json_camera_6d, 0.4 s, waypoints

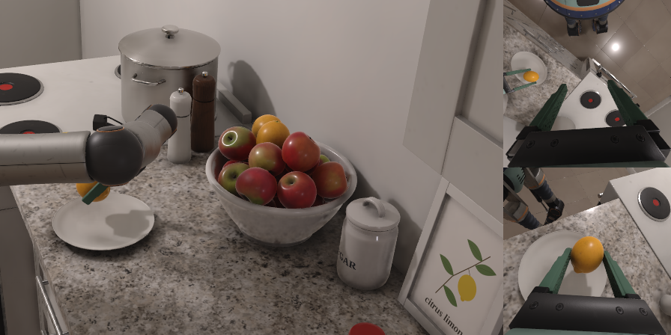R -312 38 1553, -63 53 57, 16 -63 76, 60. L -594 -247 1446, -7 86 51, -94 -22 25, 80. Camera 920, 7 -86 -51
{"right": {"position": [-0.312, 0.038, 1.553], "rotation": [-0.760, -0.569, -0.314, 0.161, -0.633, 0.757], "gripper": 0.060}, "left": {"position": [-0.594, -0.247, 1.446], "rotation": [-0.324, 0.464, -0.825, -0.944, -0.221, 0.246], "gripper": 0.080}}

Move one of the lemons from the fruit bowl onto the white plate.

{"right": {"position": [-0.316, 0.044, 1.557], "rotation": [-0.758, -0.574, -0.310, 0.161, -0.625, 0.764], "gripper": 0.058}, "left": {"position": [-0.594, -0.247, 1.446], "rotation": [-0.324, 0.464, -0.825, -0.944, -0.221, 0.246], "gripper": 0.080}}
